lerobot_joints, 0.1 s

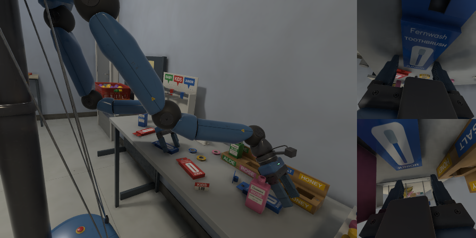R joints 38 29 58 -39 -62 -117, 489 -699 52, -1 -71 -71, 100 -1 0, 62. L joints -36 13 81 27 -71 128, 447 -172 20, 6 -57 -82, 100 10 0, 76. Torso joints 718. Base. Camera -127 -775 421, 68 68 -28, 72 -68 10
{"right_j1.pos": 38.4, "right_j2.pos": 29.3, "right_j3.pos": 57.8, "right_j4.pos": -39.3, "right_j5.pos": -62.2, "right_j6.pos": -116.6, "right_grip.pos": 66, "left_j1.pos": -36.3, "left_j2.pos": 13.4, "left_j3.pos": 80.6, "left_j4.pos": 27.0, "left_j5.pos": -70.9, "left_j6.pos": 128.1, "left_grip.pos": 81, "t1.pos": 717.7, "forward.pos": 0.0, "left.pos": 0.0, "turn_left.pos": 0.0}

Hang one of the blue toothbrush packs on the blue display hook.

{"right_j1.pos": 38.4, "right_j2.pos": 29.3, "right_j3.pos": 57.7, "right_j4.pos": -39.3, "right_j5.pos": -62.2, "right_j6.pos": -116.6, "right_grip.pos": 66, "left_j1.pos": -36.3, "left_j2.pos": 13.5, "left_j3.pos": 80.4, "left_j4.pos": 27.0, "left_j5.pos": -70.9, "left_j6.pos": 128.0, "left_grip.pos": 56, "t1.pos": 717.7, "forward.pos": -0.1, "left.pos": -0.1, "turn_left.pos": 0.0}
